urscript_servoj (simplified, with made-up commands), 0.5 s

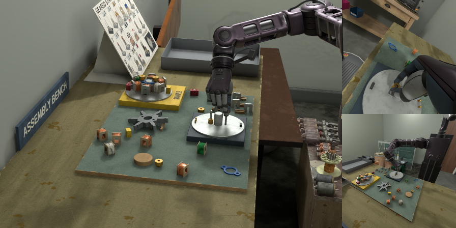R joints 78 74 -93 95 126 -70 -70, 394 -280 77, -19 4 -98, 13 99 2, 3, tips 13 27 105, 14 48 105, 6 38 54, -8 36 48, -18 34 44. Torso joints 678. Base. Camera 245 1136 734, 19 -88 -43, -97 -22 3
servoj([1.3650, 1.2868, -1.6262, 1.6549, 2.2008, -1.2148, -1.2175])
rq_move(245)
set_thumb([0.013, 0.027, 0.105])
set_index([0.014, 0.048, 0.105])
set_middle([0.006, 0.038, 0.054])
set_ring([-0.008, 0.036, 0.048])
set_little([-0.018, 0.034, 0.044])
set_torso([0.678])
set_base([0.000, 0.000, 0.0000])

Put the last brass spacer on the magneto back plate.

servoj([1.3340, 1.2748, -1.6312, 1.6372, 2.1991, -1.1903, -1.2439])
rq_move(255)
set_thumb([0.014, 0.033, 0.103])
set_index([0.014, 0.042, 0.103])
set_middle([0.006, 0.037, 0.053])
set_base([0.000, 0.000, -0.0001])
